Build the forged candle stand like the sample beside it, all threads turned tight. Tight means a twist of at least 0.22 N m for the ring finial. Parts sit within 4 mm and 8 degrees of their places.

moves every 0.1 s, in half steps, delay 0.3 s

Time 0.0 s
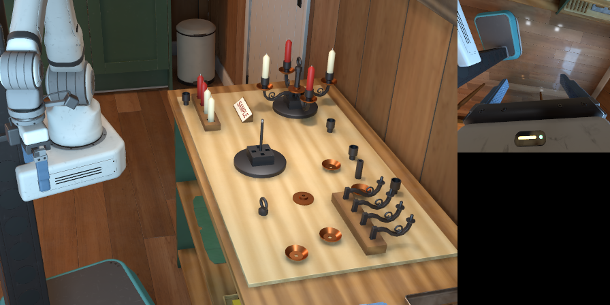C531 R406687530500600500549500413110e402590615

hold
B497500495
B490500482
B482501462
R494500498 B474501442
B468502425
B466503415
B467504412
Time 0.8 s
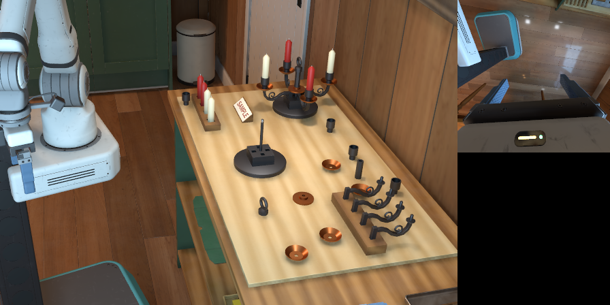C531 R393687526499600500543500410110e394590611

B470506419
B475508438
B485509459
B496511483
R507500502 B506514491
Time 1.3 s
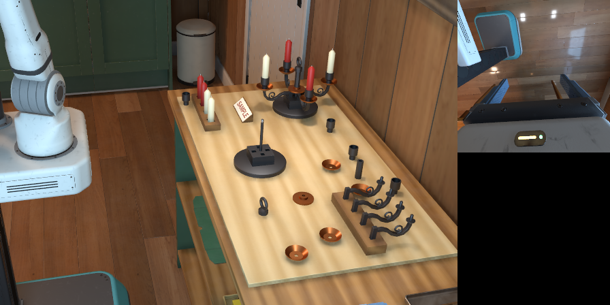C531 R351687519500600500520500402110e374590600

B514514476
B522512449
B528511422
B533510402
R498500501 B534509390
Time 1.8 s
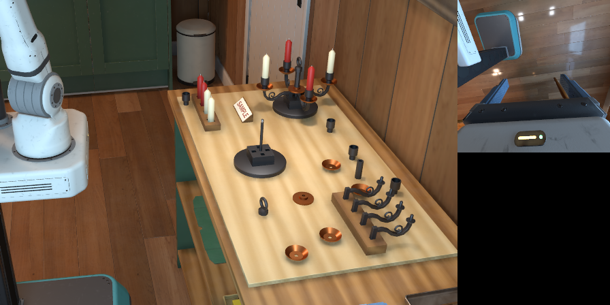C531 R352687519500600500516500401110e377590600

R498500501500502500500 B533509386
B527510393
B520510404
B511509423
R501500497 B504509447
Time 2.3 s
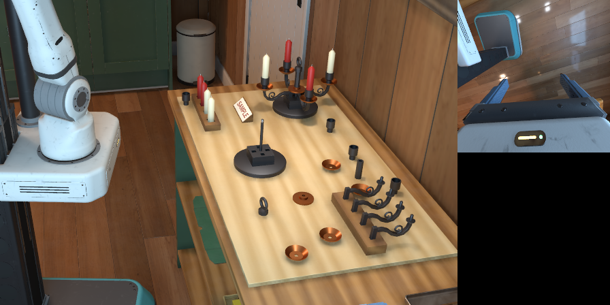C531 R349687525500600500495500400110e390590599

B503508478
R500500497500498500500 B508508509
R508500497 B514509534
B519508552
R502500499 B522507566
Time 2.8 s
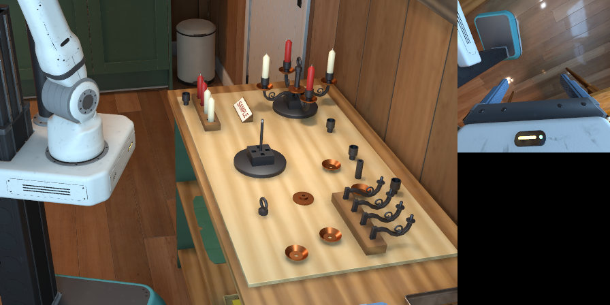C531 R346687528500600500488500401110e393590599

B523507573
R503500501 B522505575
B520504574
B517504568
R501498502 B513503556
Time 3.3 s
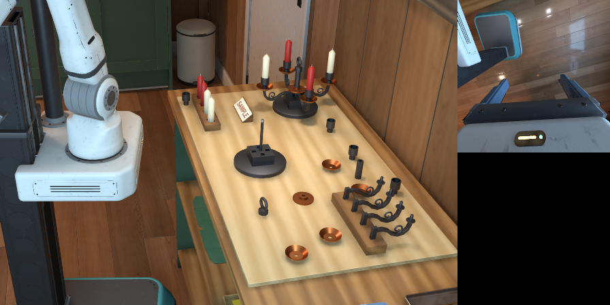C531 R380687522499600500509500400110e411590601

B507502540
B502502524
R496500501
hold
hold
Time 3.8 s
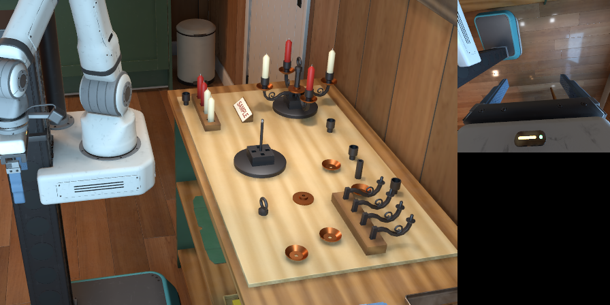C531 R401687521499600500522500403110e420590603

hold
hold
hold
R514488504500500500460 B500500500
R532478509500500500460
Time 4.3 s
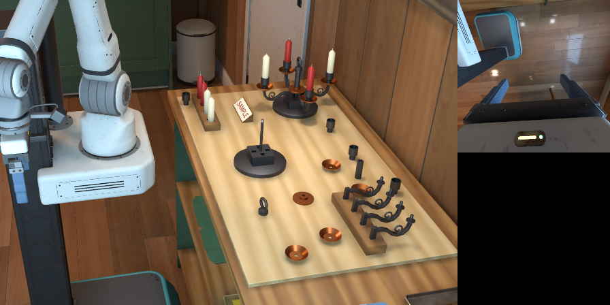C531 R401687521500600500524500403110e420590604

R562482519500500500460
R585492527500500500460
R606500533501500502460
R616508539501500502460
R620514538500500500460
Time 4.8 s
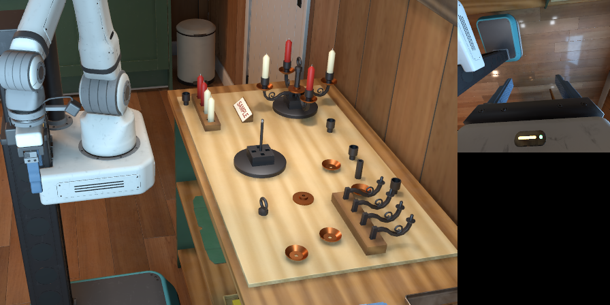C531 R413683525499600500524500403081e423588610

R620516538500500500463
R620518538
R620520538
R620524538
R620524538500500500500
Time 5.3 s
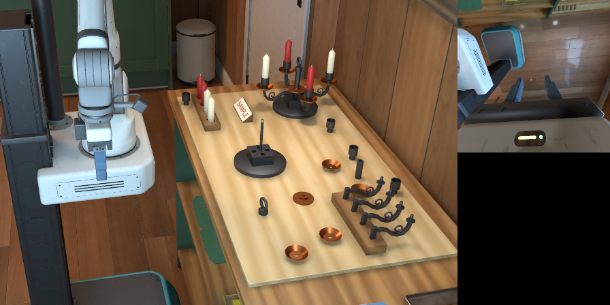C531 R442686534497600500524500403040e427587616

R619526536
R619526536
R619526536
R620528538500500500500
R620530538
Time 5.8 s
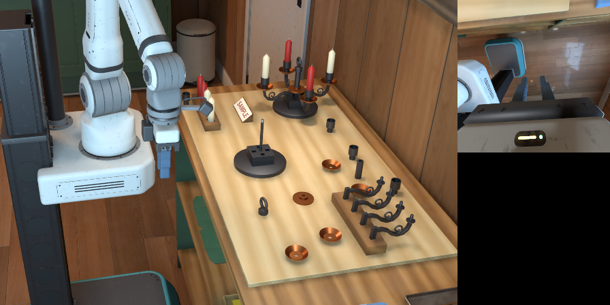C531 R476693545497600499524500403026e435588613

R619530536
R617530534
R619532536500500500500
R619534536
R619534536
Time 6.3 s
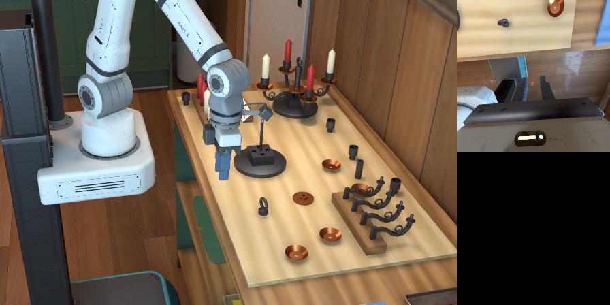C531 R508701555496600499524500403026e451592607

R618534534
R619536536500498500500
R619536536
R617538534
R617538534
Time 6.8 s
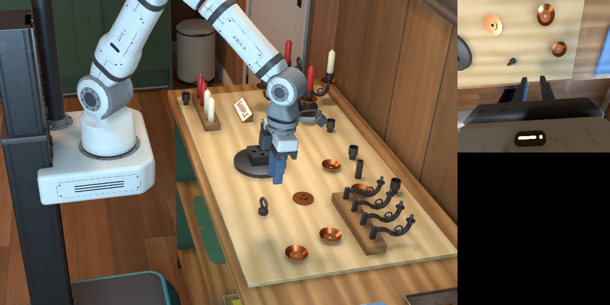C531 R536709564495600499524500403026e468599603

R617540534500500500500
R617544534
R612546534
R601544531
R587542526500500500500
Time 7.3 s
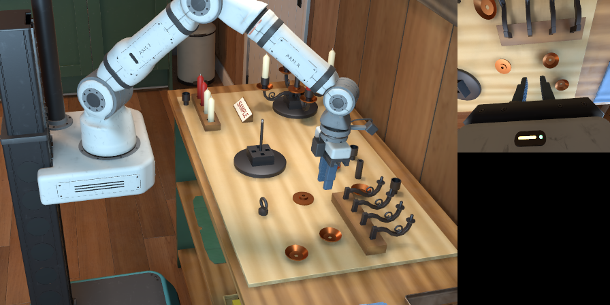C531 R570720575494600498524500403026e496619604

R561538517
R538532510
R518520503
R504510501
hold
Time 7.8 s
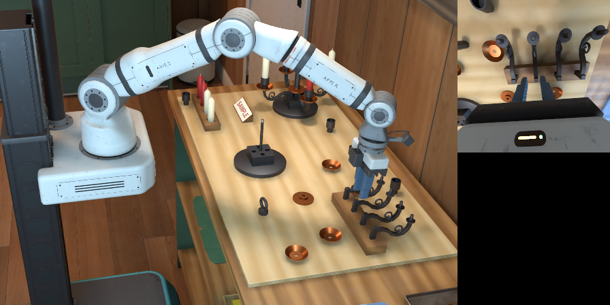C531 R589730581493600498524500403026e509636605

hold
R499500498
hold
hold
R500500500
hold
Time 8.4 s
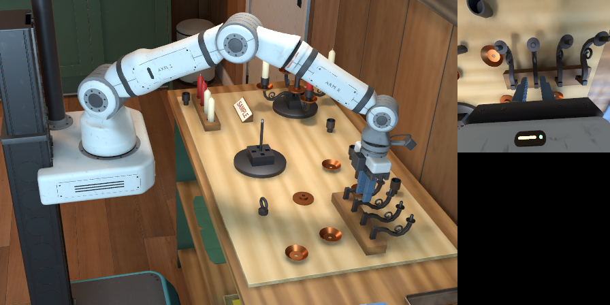C531 R590732581494600498524500403026e511639605

hold
R499508498
R496518495
R496522495
R499518496500500500474
R499512498
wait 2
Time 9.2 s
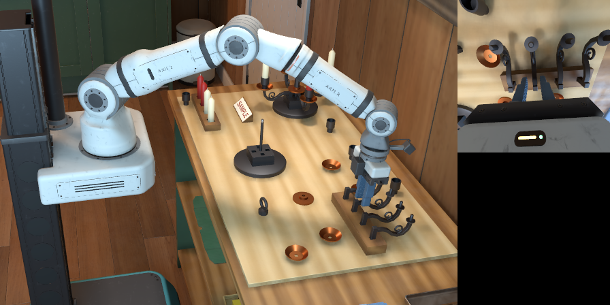C531 R590735580494600498524500403026e511640605

hold
hold
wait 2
R500480500
R501458502
R495436510
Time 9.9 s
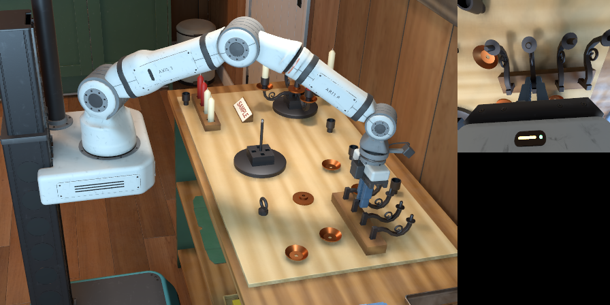C531 R590737580494600498524500403010e512641604

R482430524
R461434551
R439444576501500498500
R427460591
R420474597501500498500
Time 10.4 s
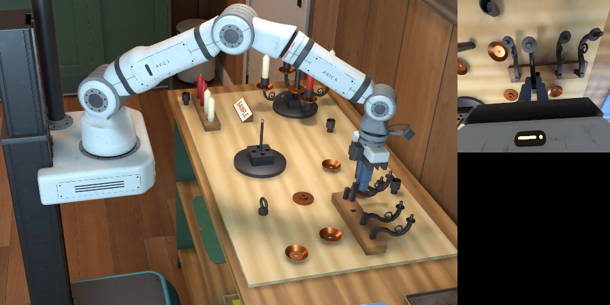C531 R586722586494600498524500403010e506630608

R419486599
R419492601501500498500
R419498601
R419502599502500499500
R419508599502500499500
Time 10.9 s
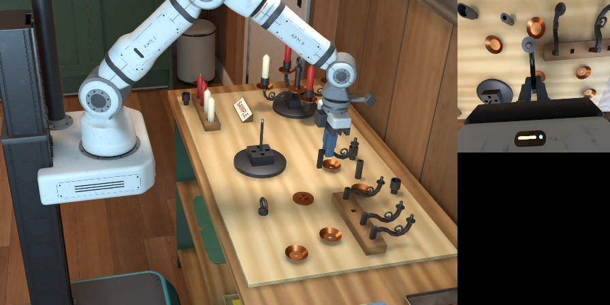C531 R566716611497600499524500403010e489609621

R421512599501500498500
R427516591501500498500
R437518577
R456520555502500499500
R473520535
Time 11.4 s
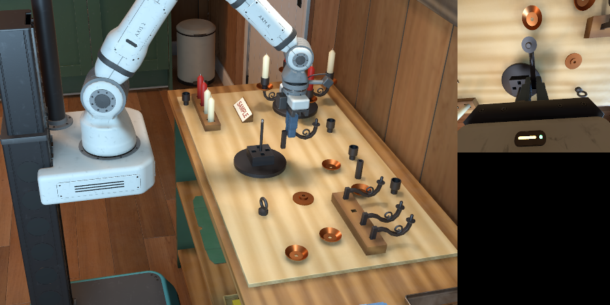C531 R544719637499600499525500403010e475599632

R488514516
R495508506
hold
hold
hold
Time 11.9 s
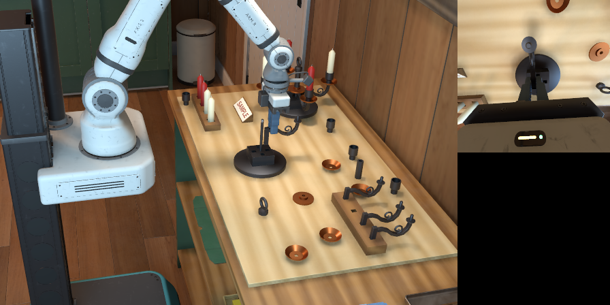C531 R538723646500600500525500403010e473599636

hold
R500500500
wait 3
R501500498
R503502495
R504504493
R504506493
R504506493499502498500
R502506493
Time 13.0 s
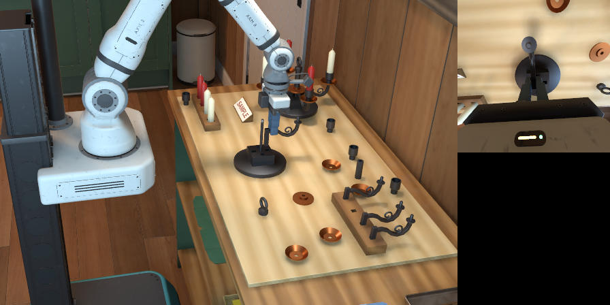C531 R538724646500600500525500403010e474599636

R500506494
R501504498
R502504499
R500504500
R500504500
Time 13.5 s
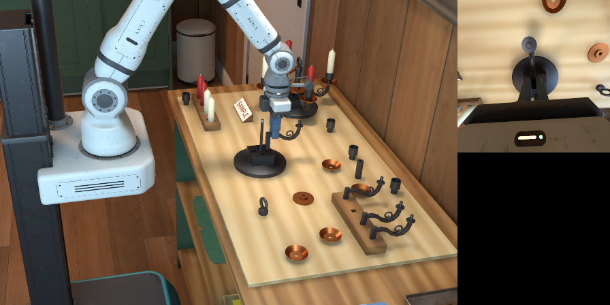C531 R539726644500600500524500403010e476600635

R500506500500500500500
R500510500
R500512500
R500510500
R500510500
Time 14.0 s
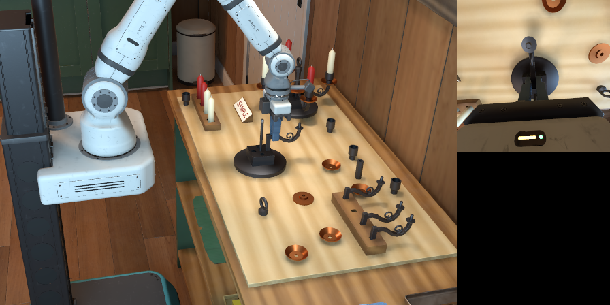C531 R539728644500600500524500403010e477601636

R500510500
R500510500
R500510500
R500510500
R500510500
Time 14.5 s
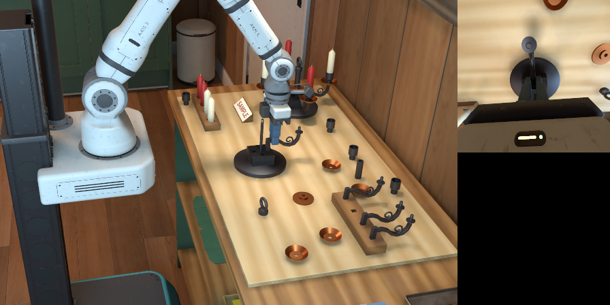C531 R539731644500600500524500403010e479602636

R500508500
R500506500
R500504500
hold
hold
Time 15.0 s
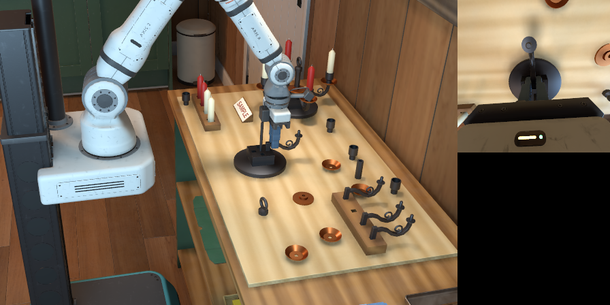C531 R539734644500600500524500403010e481603636

R500500500
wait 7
R500500500500500500510
hold
hold
hold
R500496500
R499484498
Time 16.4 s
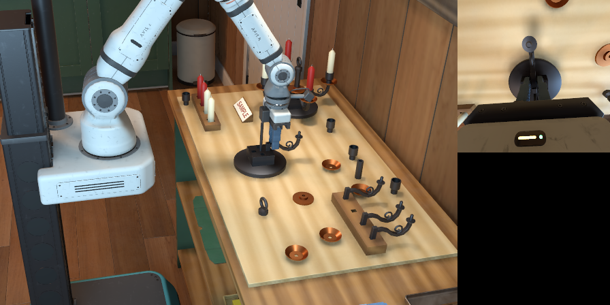C531 R539734644500600500524500403019e481603636

R505470494500500500506
R517464478
R531466457
R547472434501500502500
R559478418
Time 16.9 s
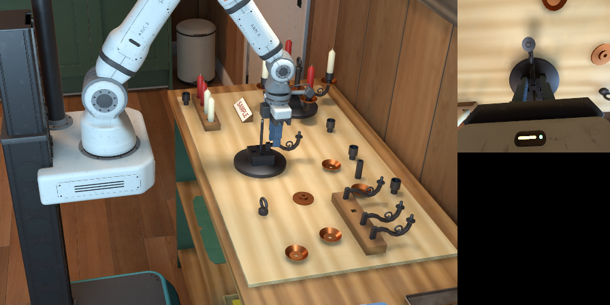C531 R540730643500600500524500403026e479602636

R565486408499500502500
R568490405
R570494404
R569498402499500502500
R567500403
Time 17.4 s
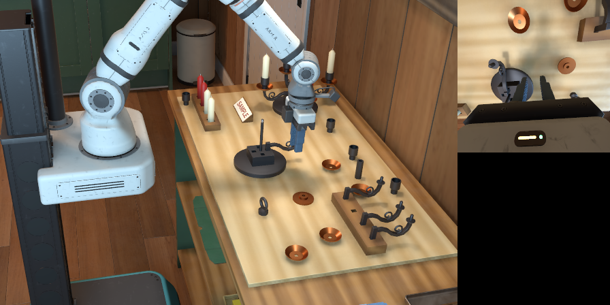C531 R556723620498600500524500403026e485606625

R570502404
R570504404498500501500
R567508403
R568510405499500502500
R568512407
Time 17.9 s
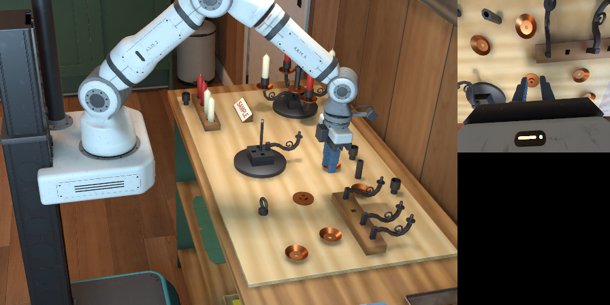C531 R572723597496600500524500403026e495616615

R562516415
R551518426
R537518447
R524518468498498501500
R511512486
